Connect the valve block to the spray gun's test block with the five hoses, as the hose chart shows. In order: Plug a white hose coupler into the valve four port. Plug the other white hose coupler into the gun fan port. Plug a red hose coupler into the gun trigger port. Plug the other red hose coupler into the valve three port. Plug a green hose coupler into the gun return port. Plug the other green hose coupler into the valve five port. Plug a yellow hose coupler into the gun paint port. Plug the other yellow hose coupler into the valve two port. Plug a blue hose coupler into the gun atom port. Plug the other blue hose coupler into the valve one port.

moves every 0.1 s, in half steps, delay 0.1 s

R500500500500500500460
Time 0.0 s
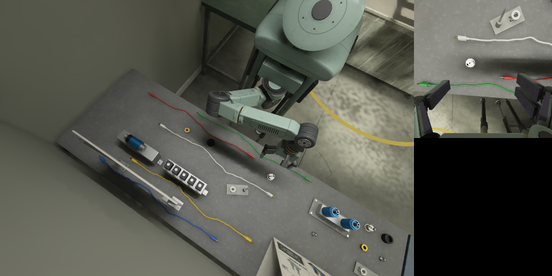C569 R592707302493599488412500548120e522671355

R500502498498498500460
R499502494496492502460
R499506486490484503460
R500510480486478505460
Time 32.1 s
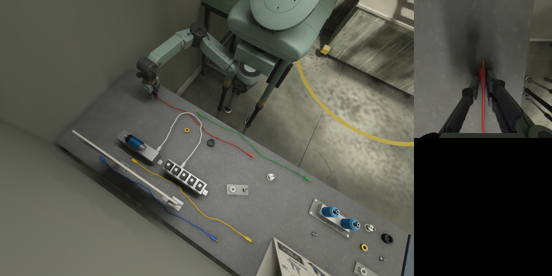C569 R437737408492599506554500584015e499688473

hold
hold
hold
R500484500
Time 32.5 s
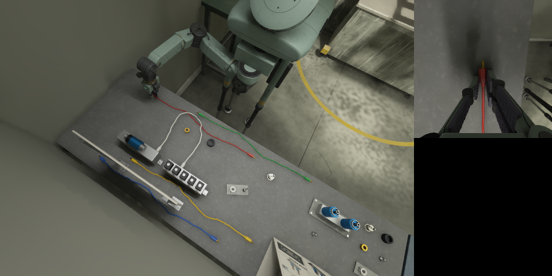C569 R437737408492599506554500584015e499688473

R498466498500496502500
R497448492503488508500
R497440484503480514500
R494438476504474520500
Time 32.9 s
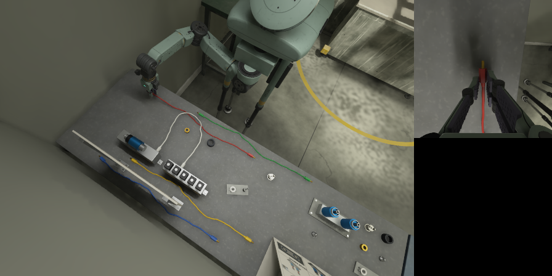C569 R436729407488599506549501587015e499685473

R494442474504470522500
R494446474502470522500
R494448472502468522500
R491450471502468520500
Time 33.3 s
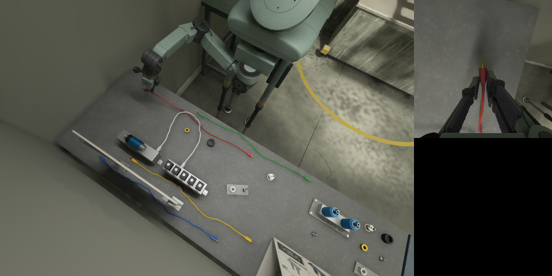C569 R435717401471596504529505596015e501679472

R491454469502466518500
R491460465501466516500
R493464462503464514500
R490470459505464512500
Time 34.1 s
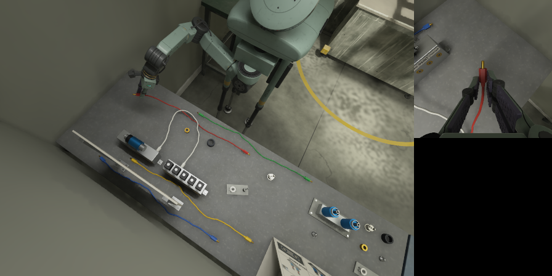C569 R431703386456589491477499597015e499676468

R488506453510464503500
R488516453508462501500
R488526451506462497500
R490540451502462496500
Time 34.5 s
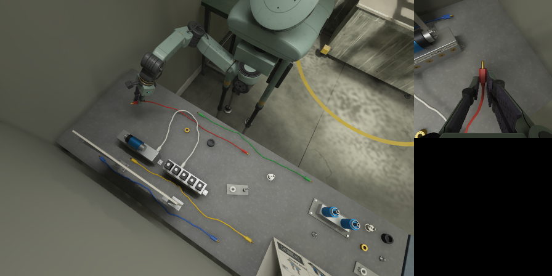C569 R429705375458589485452492587015e495677462

R490552449501462492500
R490560451501464490500
R490566451501464486500
R488568455501468488500
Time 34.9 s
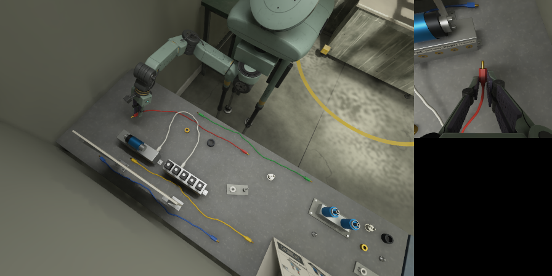C569 R426716365469592476430495571015e489685456

R486564457501472490500
R485548463499478494500
R486532473500486498500
R493518487
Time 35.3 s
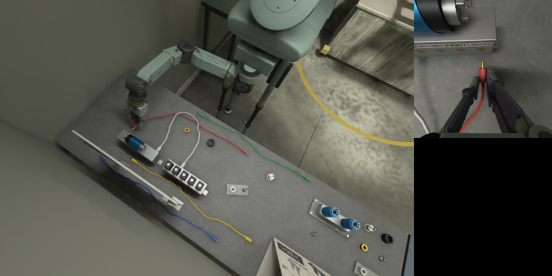C569 R423728356481594472417500556015e483693447

hold
hold
hold
hold
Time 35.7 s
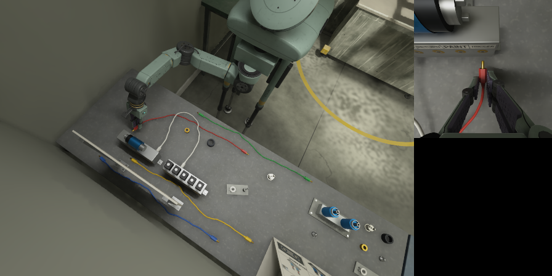C569 R423730355481594472417500556015e482694446

hold
R500498500500498500500
hold
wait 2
R498500496504502498500
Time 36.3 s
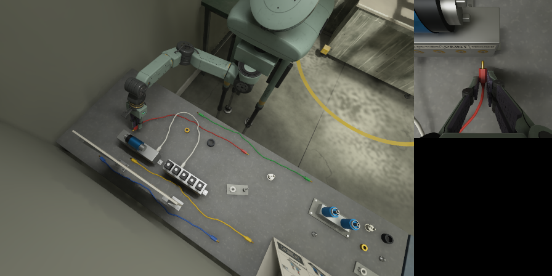C569 R423729355481594472416500555015e482694446

R495498494509502493500
R495494490517502488500
R493490487523502486500
R493490485523502486500
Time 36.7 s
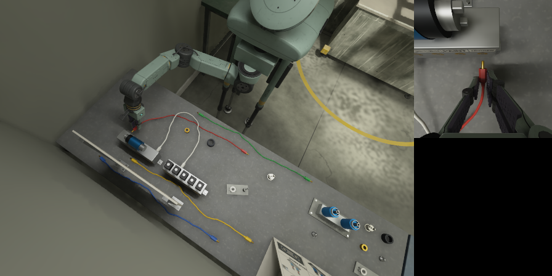C569 R422729354487597480417500556015e481692440

R493492485519502488500
R491496485511502493500
R488496483506500497500
hold
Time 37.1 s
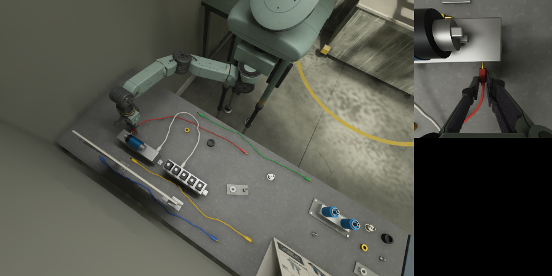C569 R420727351494599491418500557015e479687425

R497498492
hold
hold
R495500490
R491500485
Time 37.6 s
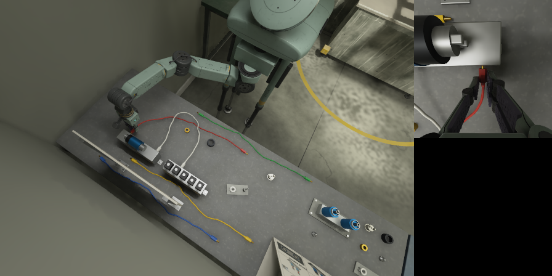C569 R419727350495600493418500557015e479687422

R488502479
R488500481
R488500479
hold
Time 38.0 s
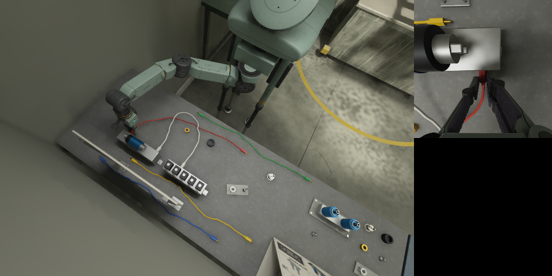C569 R418727349496600494418500557015e479687418

R495500492
R500500498
R502500500
R504500502
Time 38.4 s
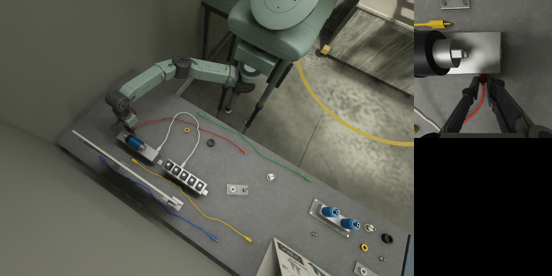C569 R418727348495600493418500557014e479687418

hold
hold
R500500500500500500500
hold
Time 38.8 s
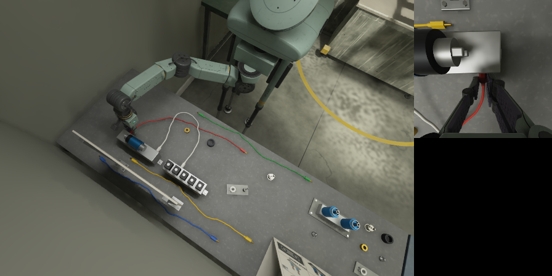C569 R418727348494599492418499557014e479687420

hold
hold
R500500500500500500513
hold
hold
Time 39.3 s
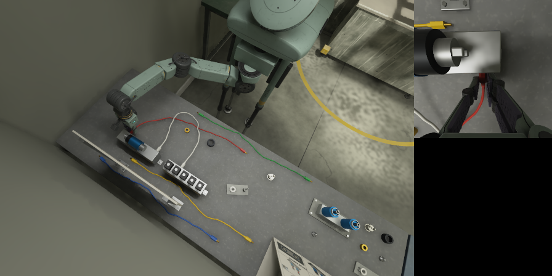C569 R418727348494599492418499557015e479687419

hold
R500498502
R504486504
R509470507498498500500
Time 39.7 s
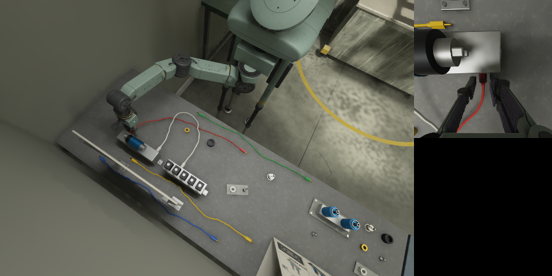C569 R418727348494599492418499557028e479687420

R527458506498494504500
R551450504499488512500
R576462495498482520500
R593476488496476524500
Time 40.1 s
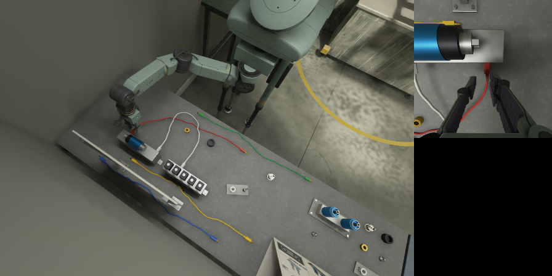C569 R424720349490599491416496554028e481683425

R599488483494474525500
R605492481494472525500
R607492483494470523500
R609492480496468518500
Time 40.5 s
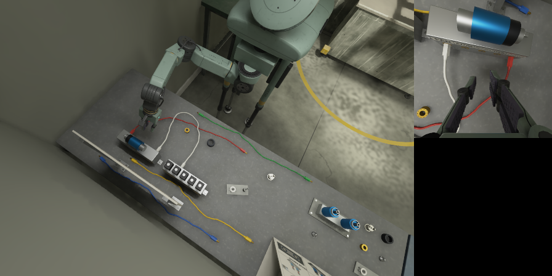C569 R444716346473595484410481538028e484679440

R611494480497466512500
R613496480497466508500
R611496480499466506500e500504504
R615498480500466504500
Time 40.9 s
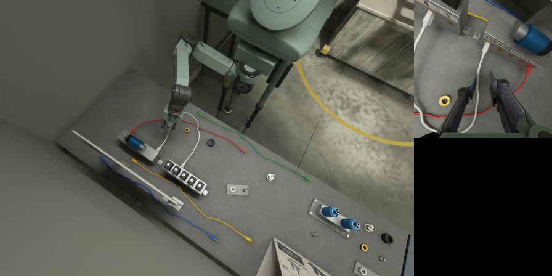C569 R467714342467591475406471517028e487678446

R613500480504466502500
R611500482504466500500
R615502480506466497500
R615504482508466495500
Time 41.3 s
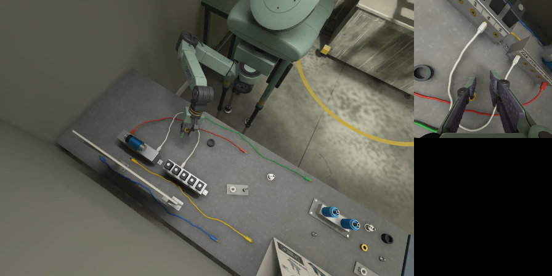C569 R491714338471590469406468493028e486677443

R615506480508466495500
R615508482509466493500
R613512482511466491500
R613516482515468489500
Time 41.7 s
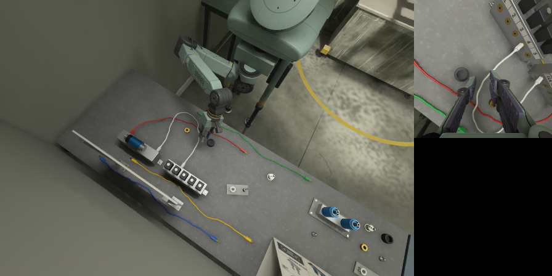C569 R514715335481593468409471469028e485674433

R611520482517468486500e490508405
R609522482519468484500e486532387
R607524485521470484500e494530386
R601524485521470486500e511512393
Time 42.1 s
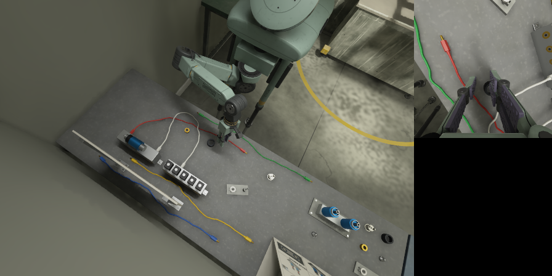C569 R538719331496597477417483446028e483675413

R593528488519470490500e518506402
R579532489515470493500
R554534493510476495500
R530530495504484498500
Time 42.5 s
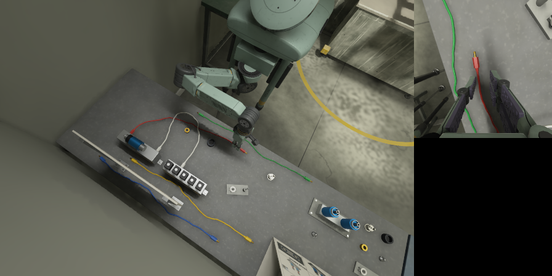C569 R557725328506599491431498428028e486677392

R512518499500490498500
hold
R500500500
hold
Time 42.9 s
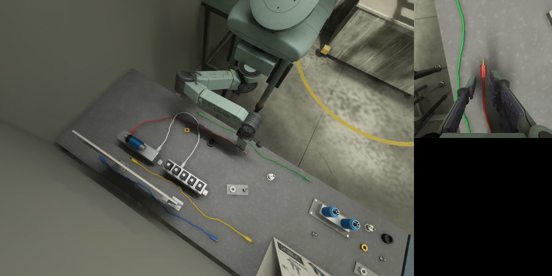C569 R561729328508599493437500422028e486680388

hold
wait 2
R502508498500498500500
R503516494502496500500
R504524496502496500500
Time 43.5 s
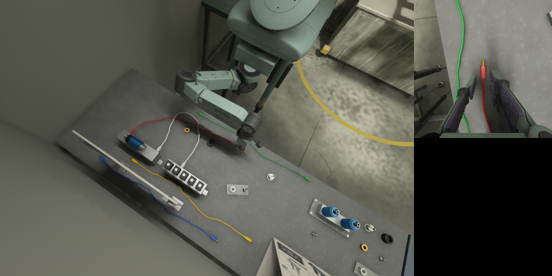C569 R561730327508599493438500422028e486680388

R502528498
R502526500
R500522500
R500514500
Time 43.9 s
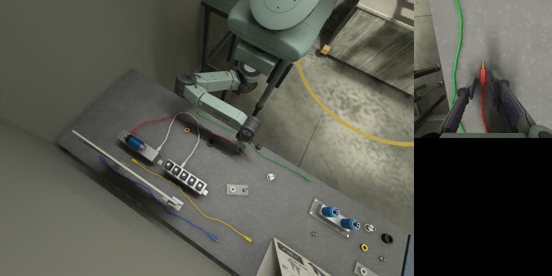C569 R562736327508599494439501421028e486682386

hold
hold
R500500500500498500472
hold
hold
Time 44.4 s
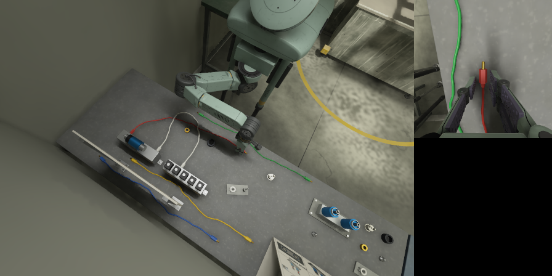C569 R562737327508599494439501421028e486683386

hold
hold
hold
hold
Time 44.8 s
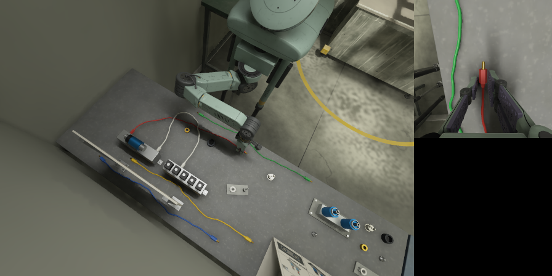C569 R562737327509599494439501421017e486683386

hold
hold
hold
hold
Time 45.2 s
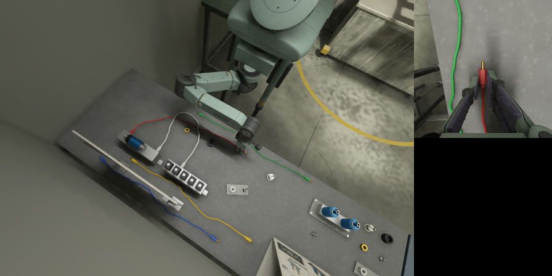C569 R562737327509599494439501421015e486683386

hold
R498482500498502500500
R496464500498504500500
R482442500492510503500
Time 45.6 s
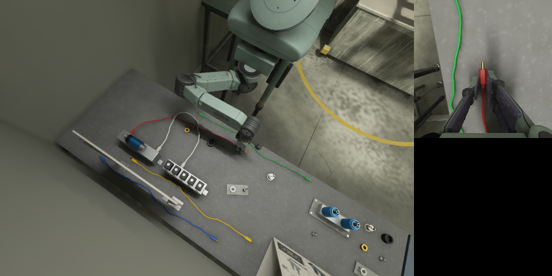C569 R562735327508599493439500421014e486683387

R464430499484520503500
R450426502480526504500
R444428503478530506500
R442434499479530508500
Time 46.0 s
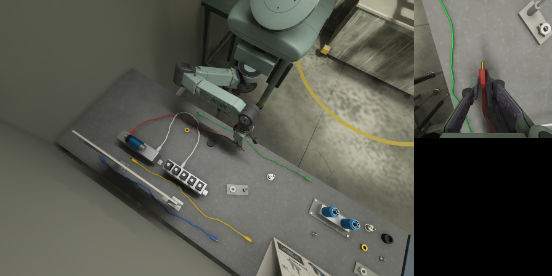C569 R554720327504598481428490432014e485677396

R438438497479532508500
R433448496480534506500
R429458490482536506500
R427472486486538503500
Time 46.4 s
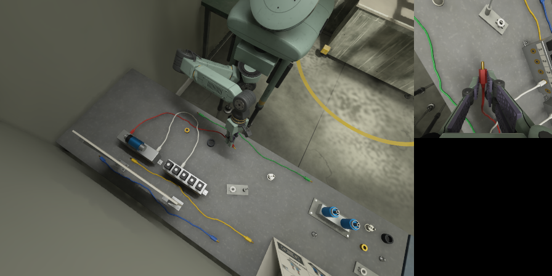C569 R540708327494594467415478453014e485671410

R422484483488538501500e492516523
R422498481492538497500e484538503
R426508476494538495500e488528503
R429516474495540494500e495512506
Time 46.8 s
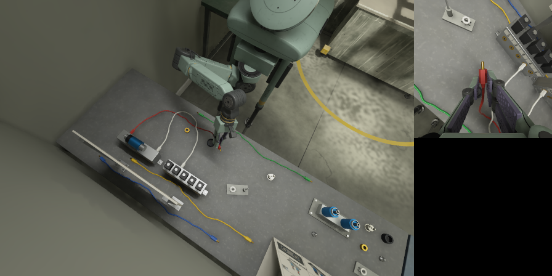C569 R524705323485592463405476480014e483674416

R436520475495540492500
R439526473495540490500
R448530474497538490500
R458536474499536490500
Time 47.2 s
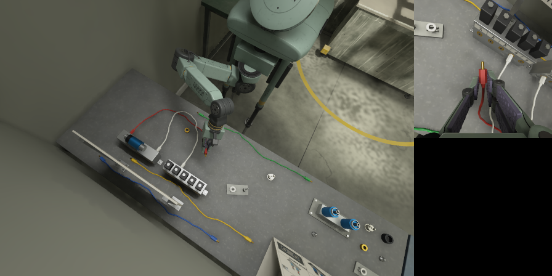C569 R511710317480592465402482509014e482676416

R463538471499536488500
R471542470501536486500
R475546472501536484500
R479548472499534484500
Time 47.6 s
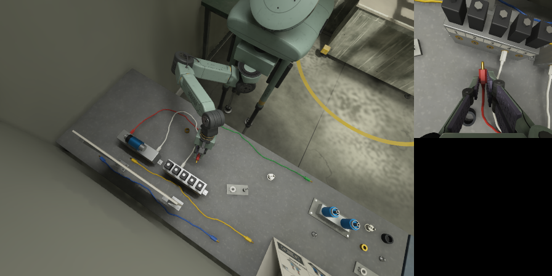C569 R504719311481594471406492534014e482678412

R482546475497532486500
R486542481499526492500
R493534487500516496500
R497518492500508498500
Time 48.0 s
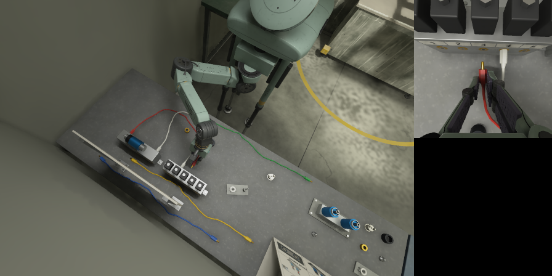C569 R500728307483595474415499553014e481682408

hold
hold
R500500502
hold
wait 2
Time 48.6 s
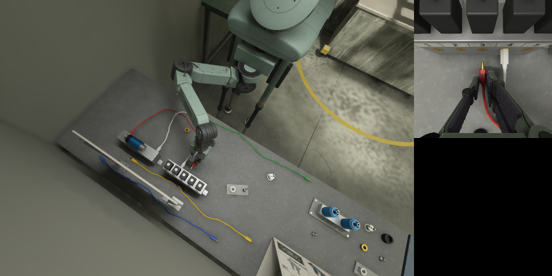C569 R500729306483595474416500555014e481683407

R498498496504502498500
R495496492510502495500
R493494487515502491500
R490494483521504486500
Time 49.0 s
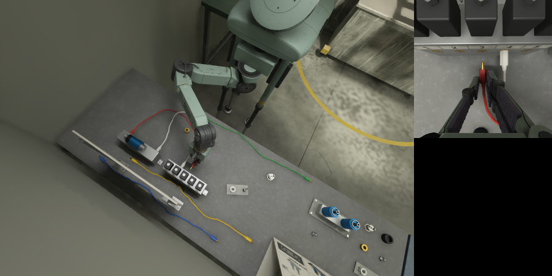C569 R499729305486597479417500556014e481682405

R490492483521504486500
R490494483517502488500
R490496483509502493500
R488498483
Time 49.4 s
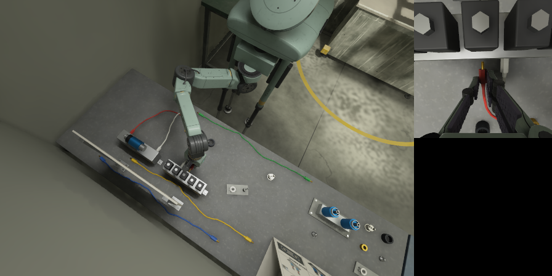C569 R497727302495600492418500557014e484682395

R493500489
hold
hold
R493500491
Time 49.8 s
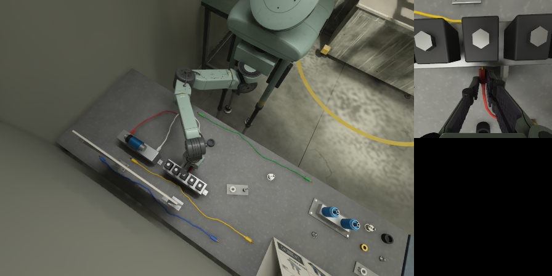C569 R496727300495600493418500558014e484682392

R489500485
R486500481
R488500481
R486500481
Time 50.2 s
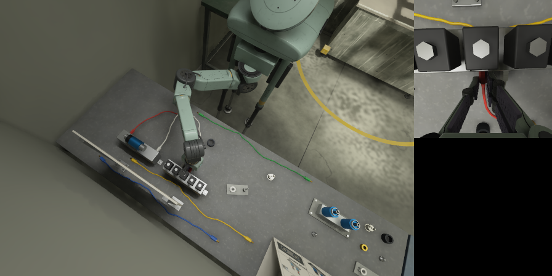C569 R495727298496600495418500558014e485682390

R488502483
R495500492
R498500498
R500500502
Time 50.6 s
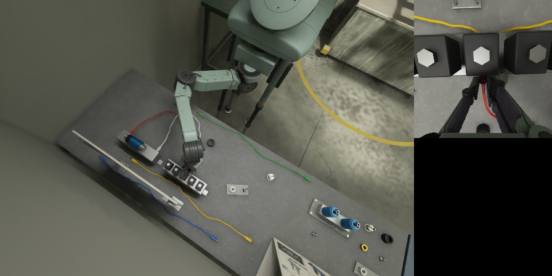C569 R494727298496600494418500558014e485682389

R502500504
hold
hold
R500500500
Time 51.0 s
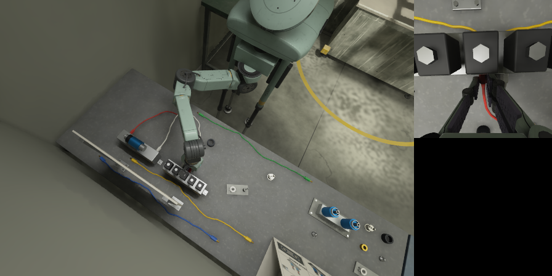C569 R495728298495600493418500558014e485682390

hold
hold
hold
R500500502500500500513
hold
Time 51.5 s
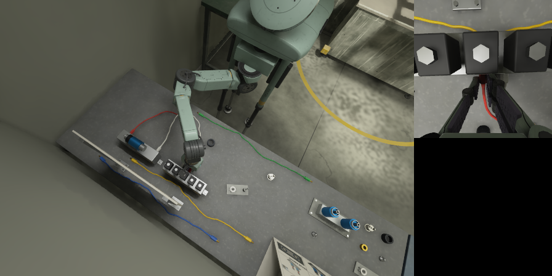C569 R495728298495600493418500558015e485682390

hold
hold
R500498500
R502486504
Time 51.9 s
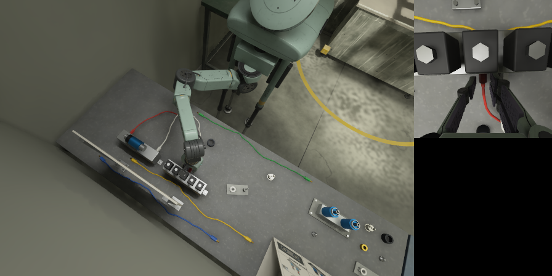C569 R495728298495600493418500558028e485682390

R507470509
R510456523494506501500
R511452537486514501500
R510460551478522504500
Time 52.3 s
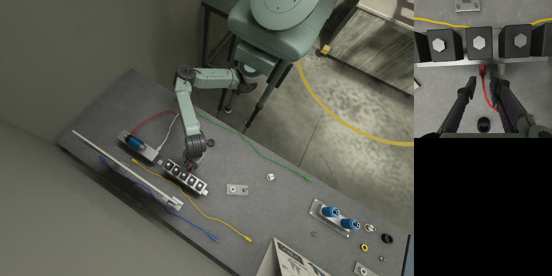C569 R496721301494599490420501560028e485679393

R509478555476526506500
R509488555476530506500
R509490557476532506500
R511490561480534504500
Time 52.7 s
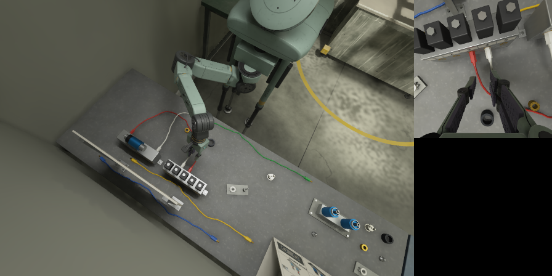C569 R498716313486596475433510574028e483676411

R510492563484534501500
R510494563488536499500
R510496567490538497500e510496563
R512498567494538495500e500518550
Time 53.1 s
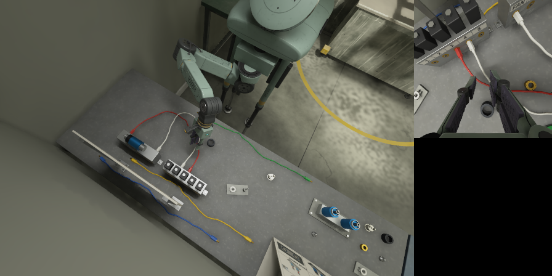C569 R500714326477592468454519587028e484674428

R512500567495536492500e495532541
R510502569497538490500
R510502569499538488500
R512504571501538488500
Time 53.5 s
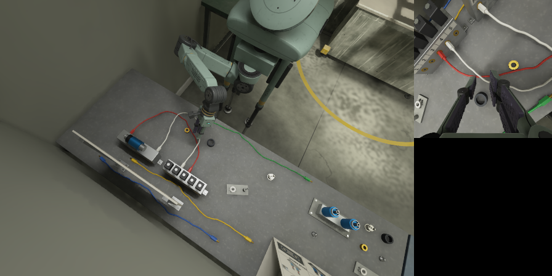C569 R503714341474592471481525595028e485678439

R512508569505536488500
R512512569509538487500
R512516569511538487500
R512518567513536487500
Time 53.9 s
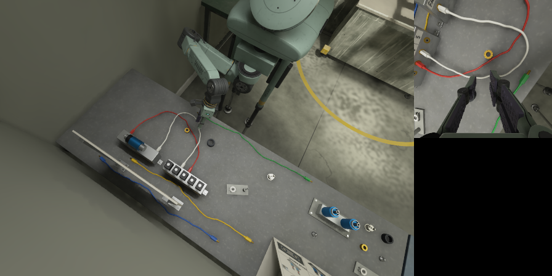C569 R506716355475595480509522597028e489676449

R512522563517532484500
R511524561519532482500e512498521
R511526559517532482500
R511530553515532485500
